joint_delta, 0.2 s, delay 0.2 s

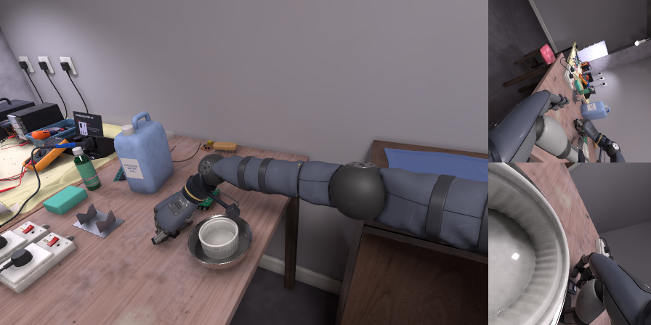R joints 76 24 -71 22 110 -52 -97, 785 -294 -1, 43 -14 -89, 34 94 1, 21, tips 17 22 106, 17 71 108, 6 44 74, -10 40 66, -22 39 60. L joints 11 15 -15 114 -135 36 -91, 569 49 135, 30 -94 17, -92 -24 31, 96, tips 15 12 123, 21 -106 124, 4 -106 125, -13 -107 122, -28 -104 102. Torso joints 543. Camera 382 35 492, 40 -75 -52, -90 -43 -7

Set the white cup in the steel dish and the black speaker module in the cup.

R500495502489501498493493t500505500i500495500m500500499r500500500l500500499 L500500500499500500500500
